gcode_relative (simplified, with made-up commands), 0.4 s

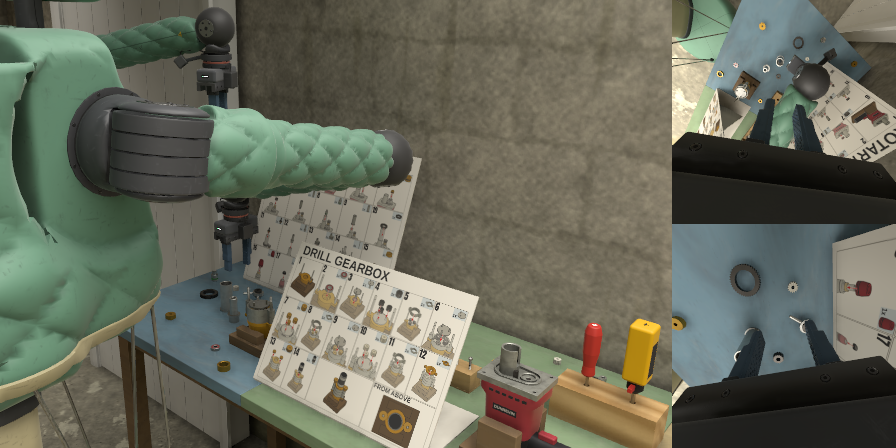R 689 194 95, -1 -1 -100, 99 -11 -1, 52. L 624 177 478, 0 0 -100, 96 28 0, 25. Base. Camera -545 -955 762, 78 53 -32, 57 -82 1

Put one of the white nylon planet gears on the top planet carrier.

T1 G91 G1 X19.7 Y26.1 Z-20.9 A0.4 B0.1 C6.7 S52.4
